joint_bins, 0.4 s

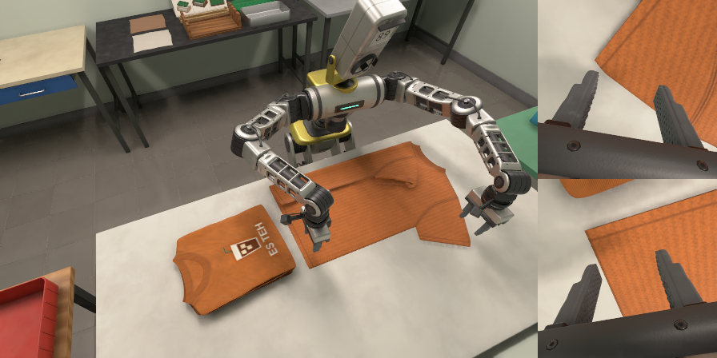R joints 114 46 -116 81 -73 85 -61, 512 -299 94, 0 0 -100, -100 -1 0, 55. L joints 104 17 -114 41 114 -87 -69, 610 207 91, 0 0 -100, -100 -2 0, 57. Torso joints 288. Base. Camera 882 -515 912, -61 15 -78, 28 96 -4

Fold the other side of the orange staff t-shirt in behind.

113 119 128 108 126 120 111 99 116 122 129 112 125 133 127 99 128 128 128 128
